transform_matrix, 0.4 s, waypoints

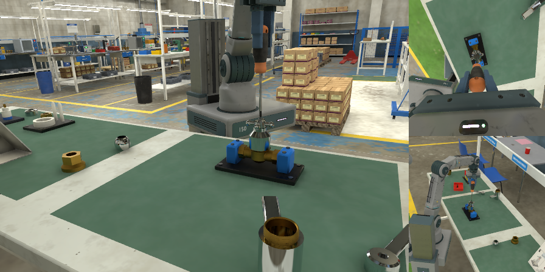R 460 -254 306, 0 0 -100, 29 -96 0, 31. Base. Camera 964 -731 325, -80 51 -32, 54 84 -4
matrix: 0.958 0.287 -0.004 0.460 0.287 -0.958 -0.003 -0.254 -0.005 0.001 -1.000 0.306; gripper: 0.031
base: 0.000 0.000 0.000

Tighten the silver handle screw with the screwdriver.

matrix: 0.397 0.918 0.001 0.460 0.918 -0.397 -0.005 -0.254 -0.005 0.003 -1.000 0.306; gripper: 0.021
